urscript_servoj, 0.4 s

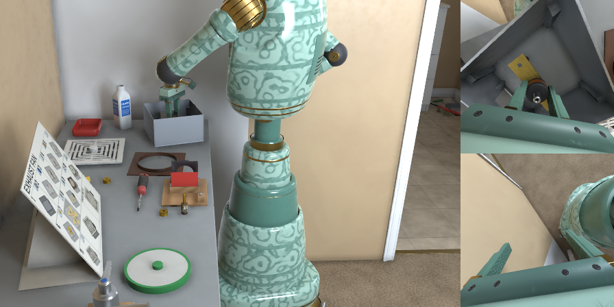R joints -49 1 -2 123 133 108 151, 12 -276 799, -29 -20 -94, -1 98 -21, 110. L joints 51 4 -82 75 80 -99 90, 392 -26 864, 0 -1 -100, 18 98 -1, 39. Torso joints 449. Base. Camera -426 1743 1579, 28 -87 -41, -95 -32 2
servoj([-0.8583, 0.0146, -0.0357, 2.1464, 2.3293, 1.8788, 2.6397]) # right
rq_move(0) # right
servoj([0.8955, 0.0717, -1.4280, 1.3036, 1.3925, -1.7361, 1.5774]) # left
rq_move(165) # left
set_torso([0.449])
set_base([0.000, 0.000, 0.0000])

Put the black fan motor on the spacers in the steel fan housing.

servoj([0.8843, 0.0725, -1.4290, 1.2862, 1.3718, -1.7107, 1.5527]) # left
rq_move(190) # left
set_base([0.000, 0.000, 0.0001])
